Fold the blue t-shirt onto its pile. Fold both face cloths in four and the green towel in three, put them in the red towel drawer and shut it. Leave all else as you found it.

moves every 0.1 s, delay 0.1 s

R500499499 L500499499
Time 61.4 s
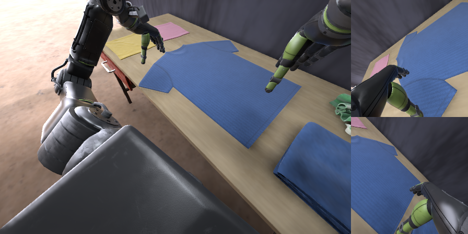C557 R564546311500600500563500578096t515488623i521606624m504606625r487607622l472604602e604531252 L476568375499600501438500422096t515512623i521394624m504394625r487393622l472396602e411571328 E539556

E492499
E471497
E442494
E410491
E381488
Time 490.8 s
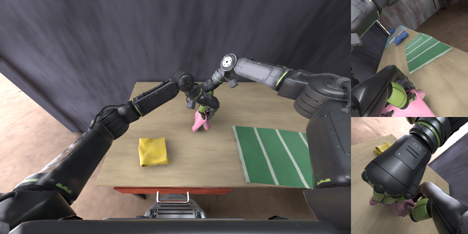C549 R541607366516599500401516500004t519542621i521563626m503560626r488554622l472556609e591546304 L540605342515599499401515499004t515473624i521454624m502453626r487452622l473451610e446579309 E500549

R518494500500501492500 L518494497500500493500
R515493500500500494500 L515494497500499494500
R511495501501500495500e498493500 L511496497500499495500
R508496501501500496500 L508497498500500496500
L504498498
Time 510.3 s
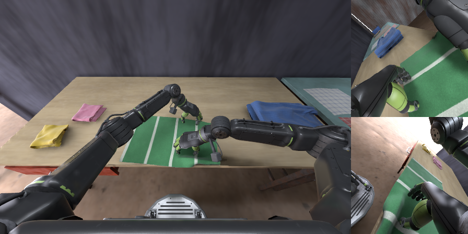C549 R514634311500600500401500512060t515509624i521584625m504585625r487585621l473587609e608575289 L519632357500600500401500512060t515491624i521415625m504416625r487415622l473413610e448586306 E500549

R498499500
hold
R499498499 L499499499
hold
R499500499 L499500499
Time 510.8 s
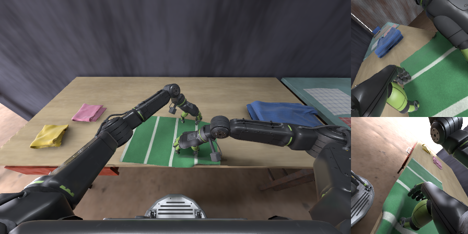C549 R513633311500600500401500512060t515509624i521584625m504585625r487585621l473587609e608575289 L519632357500600500401500512060t515491624i521415625m504416625r487415622l473413610e448586306 E500549

R499502499 L499502499
R499504499 L499503499
R499504499 L499503499
R499504499 L499503499
R500504499 L499503499
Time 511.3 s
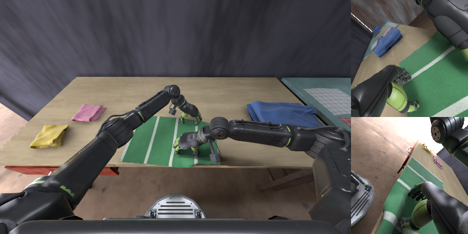C549 R513636311500600500401500512060t515509624i521584625m504585625r487585621l473587609e608576289 L519634357500600500401500512060t515491624i521415625m504416625r487415622l473413610e448587306 E500549

R500504499 L499503499
R500505499 L500503499
L499504499
L499504499
L499504499
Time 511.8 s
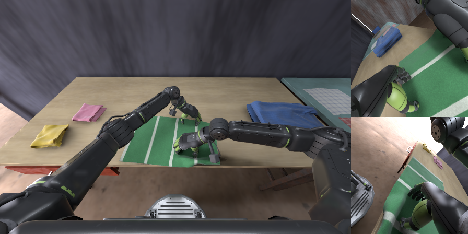C549 R513636311500600500401500512061t515509624i521584625m504584625r487585621l473587609e608576289 L519636357500600500401500512061t515492624i521416625m504416625r487415622l473413610e449588306 E500549

Lm500499501
R500504499i500501500 Lt501499500
Rt500501500i500501501
Lt501498500
Lm500498501
Rt500502500i500502500m501501501
Rt500506500i500497499m500495500r500495500l500495500 Lt500494500i500505500m500505500r500505500l500504500
hold
Ri500495500r500495500 Lm500505500r500505500
R500503499i500495500m500495500r500495500l500496500 Lt500495500i500505500m500505500r500505500l500503500
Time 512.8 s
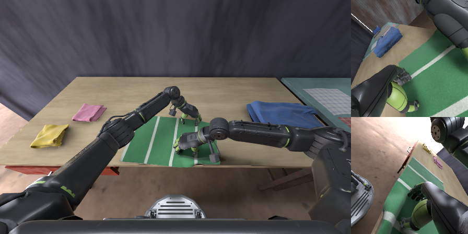C549 R513636312500600500401500512057t515509624i521581625m504581625r487580621l473582609e608576289 L520635357500600500401500512055t515489624i521419625m504420625r487420622l473417610e449588306 E500549

Rt500506500i500495500r500495500l500496500 Lt500495500i500505500m500505500r500505500l500503500
R500504499t500501500i500495500m500495500r500495500l500496500 Lt500495500i500505500m500505500r500505500l500503500
Ri500495500m500495500r500495500l500496500 Lt500495500i500505500m500505500r500505500l500503500
Ri500495500r500496500l500496500 Lt500495500i500505500m500505500r500505500l500503500
Ri500495500m500496500r500496500l500496500 Lt500495500i500505500m500505500r500505500l500503500
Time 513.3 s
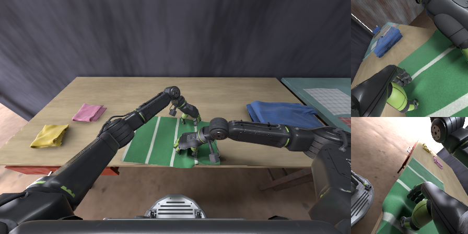C549 R513636312500600500401500512050t515510624i521575625m504575625r487573621l473576609e608576289 L520635357500600500401500512047t515487624i521424625m504425625r487427622l473421610e449588306 E500549

Ri500495500m500496500r500496500l500496500 Lt501500500i500505500m500504500r500505500l500503500
Ri500495500m500496500r500496500l500496500 Li500505500m500504500r500505500l500504500
Ri500495500m500496500r500496500l500496500 Li500505500m500504500r500505500
Ri500495500m500496500r500496500l500495500 Li500506500m500504500r500505500l500504500
Ri500495500m500496500r500496500l500495500 Li500506500m500504500r500505500l500504500
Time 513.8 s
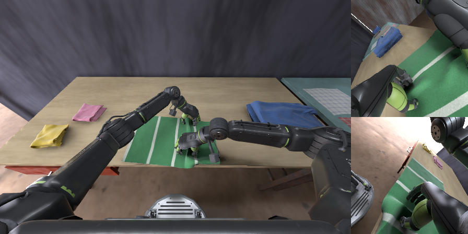C549 R513636312499600500401499512045t515510624i521570625m504571625r487567621l473570609e608576289 L520635357500600500401500512041t515486624i521430626m504431625r487435622l473427610e449587306 E500549

Ri500495500m500496500r500496500l500495500 Li500506500m500504500r500505500l500504500
Ri500494500m500496500r500496500l500494500 Li500506499m500504500r500505500l500505500
Ri500494499m500496500r500496500l500494500 Li500507499m500504500r500505500l500505500
R501505499i500494499m500501500r500496500l500494500 L497505499i500506500m500504500r500505500l500505500
Ri500494500r500496500l500494500 Lm500504500r500505500l500506500
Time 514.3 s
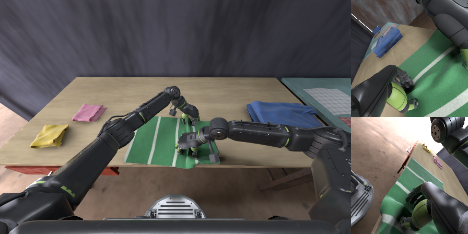C549 R513636312499600500401499512039t515510624i521562625m504565625r487560621l472560609e608576289 L520635357500600500401500512033t515486624i521438625m504438625r487444622l473435610e449588306 E500549

R501504498r500496500l500494500 Li500505500m500504500r500506500l500506500
Ri500495500r500496500l500494500 Li500506499m500504500r500506500l500506500
Ri500493499r500496500l500494500 L497504499i500507499m500504500r500506500l500506500
Rt501511499i500495498m500500501r500501500l500499500 Li500506500m500504500l500506500
Rt501525497i499490496m500496499r500502500l501506500 L497504499i500505500m500504500l500506500
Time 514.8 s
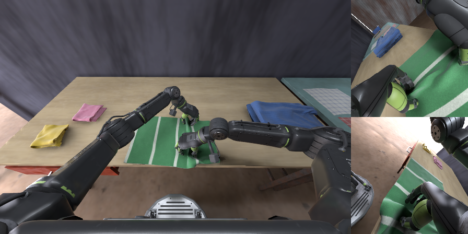C549 R513636311499600500401499512037t515510624i521557626m504567625r487555621l472552610e608576289 L520635357500600500401500512027t515486624i521445625m504444625r487451622l472443610e449587306 E500549

R501504499t503537492i499484493m500492498r500501500 Li500505500m500504501l500506499
Rt503535490i499483493m500491497r500498500l500503500 Li500506499m500504500l500505499
Rt503524491i499486495m500491498r500496500l500497500 Li500506498m500504500
R499503498i498485495m500493499r500495500l500495500 Li500504499m500505500
Rt502524491i497483494m501494500r500494500l500494500
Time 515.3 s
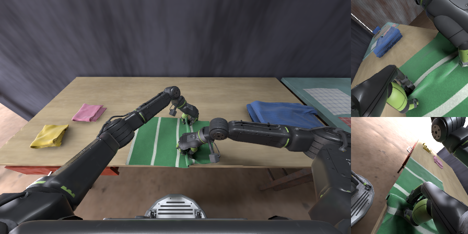C549 R513637311500600500401500512004t516534622i521549624m504556622r487554621l472555610e608576289 L520636357500600500401500512019t515486624i521453624m504451625r487453622l472451609e449587306 E500549

R500504499t503526489i498482492m501494499r500494500l500495499 Lt501485499i500502500m500499500
Rt504528489i498481491m500494499 L498504499t502471495i499509496m500502498
Rt504529488m500493498l500498500 L498505499t503460489i498515493m500506497
Lt504465487i498514492m501509496
R501504499t504531487m501493498 L499504499t503466487m501510496
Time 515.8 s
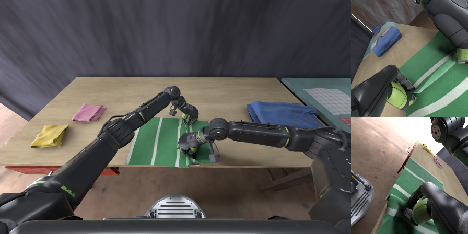C549 R513637312499600500401499512002t515533623i521547625m504552623r487547622l472549609e608576289 L520636357500600500401500512003t515473624i521457623m504453624r487453622l472451609e449588306 E500549

Lt503467487
Rm500493497
Lt503468487
L498504499
R501503499 Lt503468487
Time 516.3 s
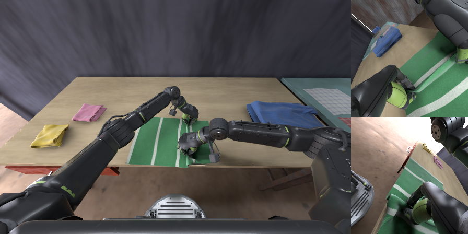C549 R513636312500600500401500512001t515533623i521547625m504551624r487547622l472549610e608576289 L520636357500600500401500512001t516471623i521455624m506455624r487453622l472451609e449588306 E500549

Rm501493497 L499504499
R501504499
hold
hold
L499503499
Rt504531486
L499504499t503468487
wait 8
R499501499 L497501499
R497498499 L495497500
R494493499 L492492500t503468487
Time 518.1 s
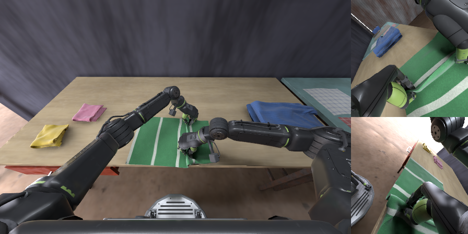C549 R513636311500600500401500512001t515533623i521548625m505551624r487547622l472549610e607576289 L519635357500600500401500512001t516470623i521454624m506455625r487453622l472451609e448587306 E500549

R491487499t504532486m500492496 L490487500
R488483499 L488482500
R487480499 L487480500
R487480499500500499500 L486480500
R486481500 L485480500500500499500
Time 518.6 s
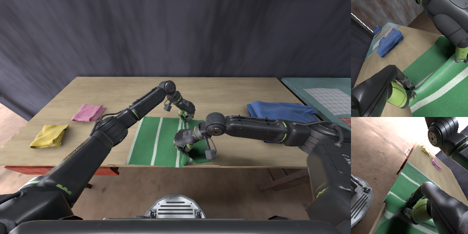C549 R507627311500600500401500512001t515533623i521548625m504551624r487547622l472549610e604574294 L513627357500600500401500512001t516470624i521454624m506455625r487453622l472451609e442585307 E500549

R485482501500499498500 L484481501500499498500
R484482501 L483482501
R484482500500499498500 L483482501499500498500
R484482500500499498500 L483482501499500498500
R484483500500500498500 L483483500500499498500
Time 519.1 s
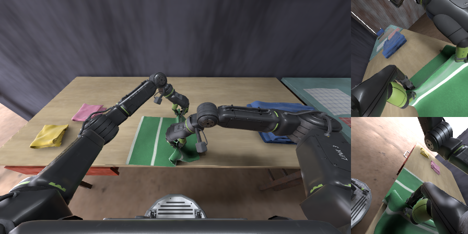C549 R499618312503600499401503510001t515533623i521548625m504551624r487547622l472549610e595569301 L504617358503600499401503511001t516470624i521454624m506454625r487453622l472451609e434583307 E500549

R484484500500500498500 L482483500500499498500
R483484500500499497500 L481484501500499498500
R482485500500499497500 L481486501500499497500
R481487500500499496500e476486513 L480487501499499496500
R482488500500499496500 L480488500499499496500
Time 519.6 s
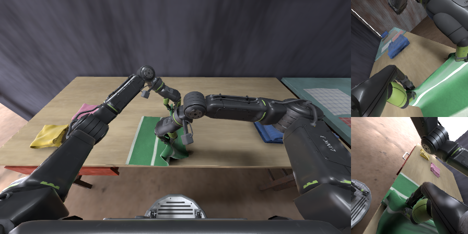C549 R490610313509600499401509509001t515533623i521548625m504551624r487547622l472549610e584564308 L494609358509600499401509509001t516470624i521454624m506454625r487453622l472451609e426582305 E500549

R484489500500499496500 L482489500500499497500
R486491500500499497500 L484491500500499497500e488496498
R490493500500499498500 L489493500
R493494500 L492495500499500499500
L497497499499500499500
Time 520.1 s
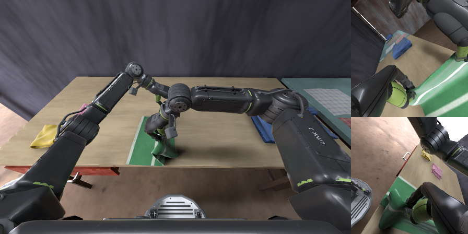C549 R483606313514599499401514507001t515533623i521548625m504551624r487547622l472549610e575560311 L487605359513599499401513508001t516470624i521454624m506454625r487453622l472451609e421581304 E500549

L499498499
hold
L501499499
hold
R500499499500500499500
L501499499
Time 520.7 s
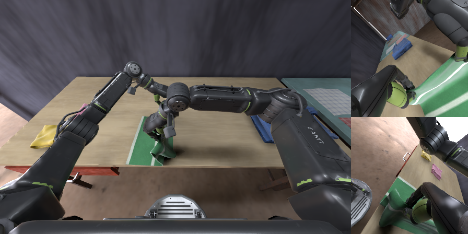C549 R483606313514599499401514507001t515533623i521548625m504551624r487547622l472549610e575560311 L487605359514599498401514508001t516470624i521454624m506454625r487453622l472451609e420581304 E500549

L502499499
hold
hold
hold
R498498499 L497497499500499499500
R495496499500500499500 L494496499500499498500
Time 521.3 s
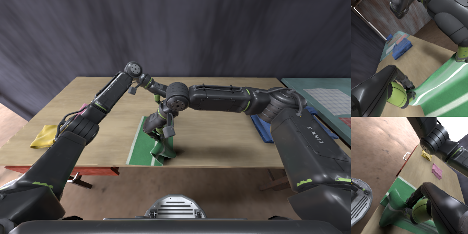C549 R483606313514599499401514507001t515533623i521548625m504551624r487547622l472549610e574559311 L487605359514599498401514508001t516470624i521454624m506454625r487453622l472451609e420581304 E500549

R491495499500499497500 L490495500501499497500
R488495500500499496500 L487494500501499496500
R485497500500499496500 L484496500500499495500
R484499500500499495500 L483499500499499495500
R484504500500499494500 L482504500499499495500
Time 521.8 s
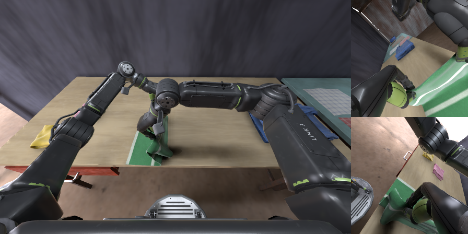C549 R477604314520598499402520506001t515533623i521548625m504551624r487547622l472549610e564557313 L480603359521598499402521506001t516469624i521453624m506454625r487453622l472451609e415583301 E500549

R484508500500499495500 L482508500500499495500
R484510500500500495500 L483511501500500494500
R485511500501500494500 L484512501500500494500
R485512500501499495500 L484513500500499495500
R485513500500499496500 L484513499500499496500
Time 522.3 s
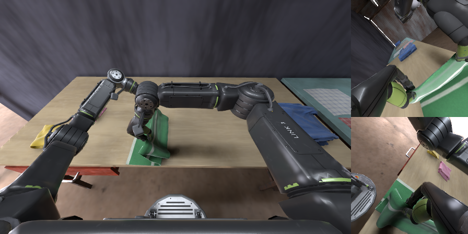C549 R467610314532595499405532504001t515533624i521548625m504550624r487547622l472549610e550557314 L470609360532595499405532504001t516469623i521453624m506454625r487453622l472451609e411588296 E500549

R487515499500499496500 L485514499499499496500
R488514499500499496500 L487515500499499496500
R488515500500500497500 L487516500500499497500
R488515500500500497500 L487515500500500497500
R488515499501499497500 L487516499500500497500
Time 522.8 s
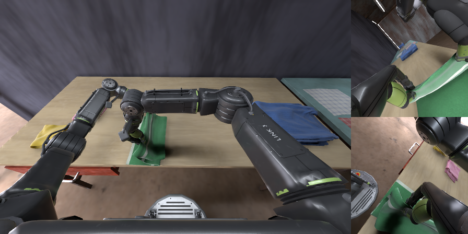C549 R460619315539592498408539503001t515533624i521548625m504550624r487547622l472549610e538561312 L462618361539592499408539503000t516469623i521453624m506454625r487453622l472451609e409592293 E500549

R488515499501499497500 L488516499500499497500
R489516500 L488516499
R490516500e487518493 L490516499
R492514499 L492514500
R494512499500499500500 L493512500
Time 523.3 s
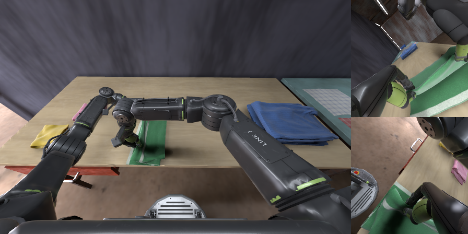C549 R455628315542591499409542503001t515533624i521548625m504550624r487547622l472549610e530568308 L457627361542591499409542502000t516469623i521453624m506454625r487453622l472451609e410594292 E500549

R495508499 L495508499
R496505499 L497505498
R499503499 L499502498
hold
hold
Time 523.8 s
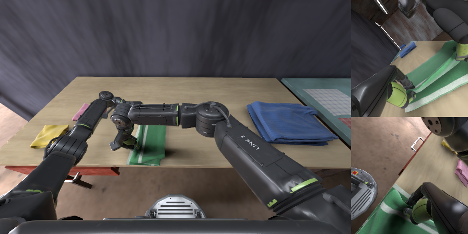C549 R452632315542591499409542502001t515533624i521548625m504550624r487547622l472549610e528569307 L454631361542591499409542502000t516469623i521453624m506454625r487453622l472451609e410594292 E500549

hold
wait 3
R502498499 L501498499
hold
R502499499
hold
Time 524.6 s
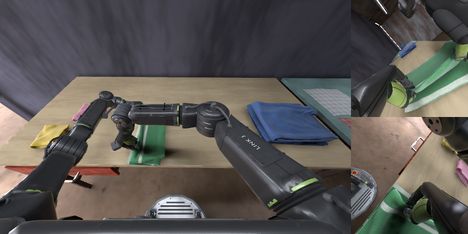C549 R453632315542591499409542502001t515533624i521548625m504550624r487547622l472549610e528569307 L454631361542591499409542502000t516469623i521453624m506454625r487453622l472451609e410594292 E500549

R501499498
R500499498
R499499499 L499499499
R498499499 L498499499
R496499499500500501500 L497499499
R495499499 L496499499
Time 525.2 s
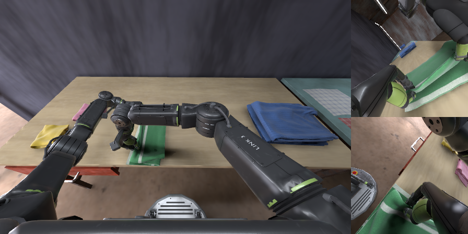C549 R451632315542591499409542502001t515533624i521548625m504550624r487547622l472549610e527570307 L453631361542591499409542502000t516469623i521453624m506454625r487453622l472451609e410594292 E500549

R495499500 L495499499
R496499499 L496499499500499501500
R497499499500501501500 L498499499
L499499499
hold
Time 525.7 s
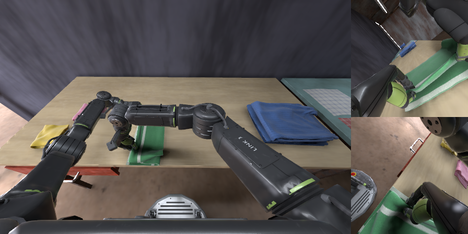C549 R449632315541591499409541502001t515533624i521548625m504550624r487547622l472549610e525570306 L451631361541591499409541501000t516469623i521453624m506454625r487453622l472451609e409593292 E500549

hold
hold
Rt503529488i498485493m500495498r500502500l500502500 Lt503472489i498514493m499506496r500498500l500498501
Rt501515495i500499498m500504500r500508501l499508501 Lt501485495i500500499m499495499r500490501l498491501
Rt500498500i500514501m500515501r500518501l499520501 Lt500501500i500484501m499484500r500485500l499481501
Rt500491501i499518501m501513501r499522502l500520500 Lt499507501i500480501m500481501r500485500l500480500
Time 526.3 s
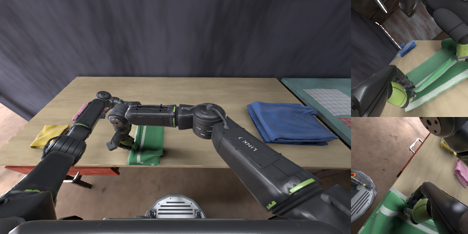C549 R449632315541591499409541502005t515535623i522553625m504556624r487556622l471558611e525570306 L451631361541591499409541501004t516467623i521448625m504447625r487444622l471442610e409593292 E500549

Rt500488502i499518500m500515501r500514500 Lt499510501i499481500m500483500r501491499l503492499
Rt500492501i500511500m500507501r501506499l501505499 Lt499507501i500490500m500491500r500492500l502495499
Ri500503499 Lt500502500i500497500
Rr500500499 Lr500496500
Ri500499500 Lt500499500
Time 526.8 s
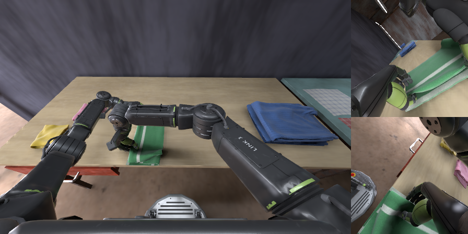C549 R449632315541591499409541502030t515524624i521569625m504569626r488570622l472571610e525570306 L451631361541591499409541501030t515476624i521431625m504431625r487431622l473429609e409593292 E500549

hold
Rt500501500
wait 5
R497496499 L498495499
R493492499500499502500 L494492499500500502500
R491488499501499503500 L490488499501501503500
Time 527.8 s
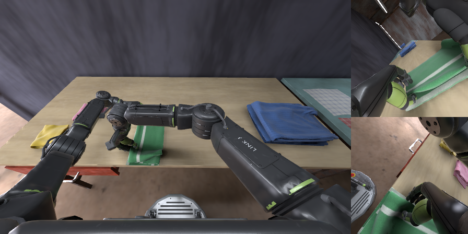C549 R447631315540592499408540502029t515525624i521569625m504569626r487569621l472571610e524569305 L449630361540592499408540501029t515475624i521431625m504431625r488430622l473429609e408593292 E500549

R490486500501500504500 L489485499501501505500
R489482499500500508500 L490481499500501508500e489486502
R491478499500500512500 L490478500500500512500
R496478499500500514500 L493477500501500514500
R501478499500500514500e524500508 L496478498501500514500
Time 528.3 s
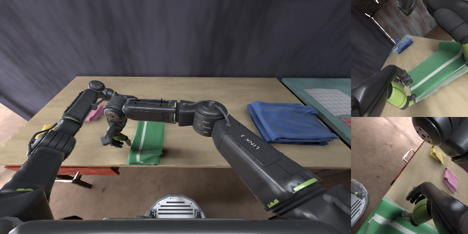C549 R442621315524597500403524502029t515525624i521569625m504569626r487569621l472571610e528568308 L443620361524597500403524502029t515475624i521431625m504431625r488430622l473429609e403585292 E500549

R508480498500500513500e527498509 L495480497500500512500
R514483498500500511500e530495509 L492483496500500508500
R521487497500500508500e532491509 L489486495500499504500
R526489496500500505500e533493507 L486488494500498502500
R529489496500500504500e535499504 L486489494
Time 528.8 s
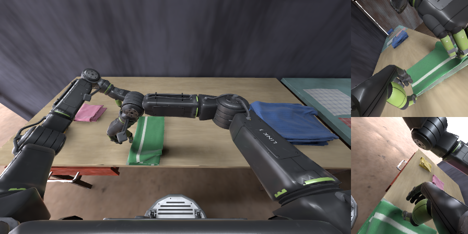C549 R449613315505600501400505502029t515525624i521569625m504569626r487569621l472571610e545565312 L437612359510599500401510501029t515475624i521431625m504431625r488430622l473429609e398580291 E500549

R531490496500500505500e536502502 L485489493500499500500
R531491496499501505500e537503500 L486490493500499500500
R531491496499501505500e535501499 L485492493499498501500
R531490496500500504500e536506496 L485491493
R531490496500500504500e535511493 L485491492500499500500
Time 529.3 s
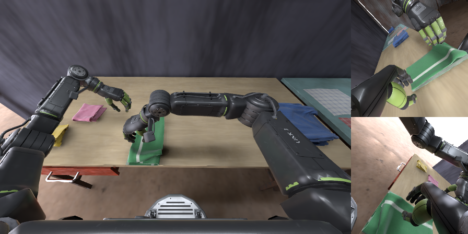C549 R467607313495600501400495503029t515525624i521569625m504569626r487569621l472571610e566566312 L427607356509600500400509498029t515475624i521431625m504431625r488430622l473429609e393578288 E500549

R531492496500500504500e534507492 L485491492501499500500
R532496496499500504500 L485493491500498500500
R531497497499500504500 L485494489
R532499497500500504500 L485495487500499499500
R532501496500500503500 L485496487500498498500
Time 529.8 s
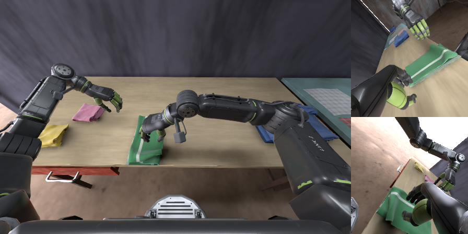C549 R482605311488599501401488503029t515525624i521569625m504569626r487569621l472571610e586570306 L419604351510599501401510496029t515475624i521431625m504431625r488430622l473429609e387577282 E500549

R532502496500500503500 L485496487
R532502497499500504500 L485496486499499499500
R531502497499500504500 L486496486499498499500
R528502497500499503500 L488496488500498498500
R523501497500499502500 L489497490
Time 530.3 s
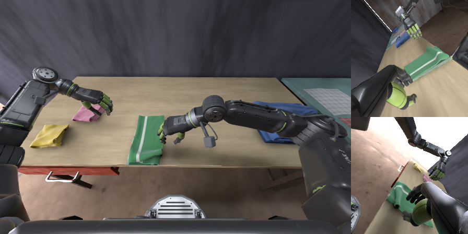C549 R498607310481598501402481503029t515525624i521569625m504569626r487569621l472571610e603572295 L411603344513599500401513492029t515475624i521431625m504431625r488430622l473429609e381576275 E500549

R518501498500500502500 L492498493
R513501499 L494499495
R507500499 L498498496500499500500
L500498498
hold
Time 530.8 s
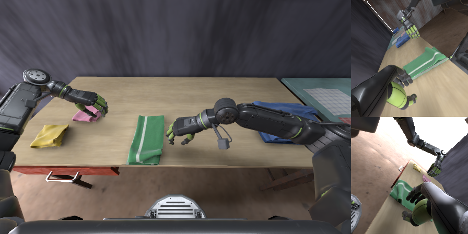C549 R503607310479598501402479503029t515525624i521569625m504569626r487569621l472571610e608573290 L408602342514599501401514491029t515475624i521431625m504431625r488430622l473429609e380576272 E500549

R501499499
R501499499t500494500i500506500m500505500r500506500l500506500
R500501499500500502500t500492500i500508500m500507500r500508500l500508500
R498503499500500505500
R497506500500500507500
R495508500500499509500e503510493
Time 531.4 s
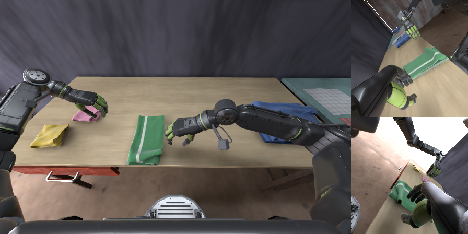C549 R502608310475597500403475503043t515518624i521576625m504576626r487577621l472579610e609575289 L408602342514599501401514491029t515475624i521431625m504431625r488430622l473429609e380576272 E500549

R493510499500499512500
R492512500500499514500
R492513500500499514500
R491513500501499514500
R490513500501499514500
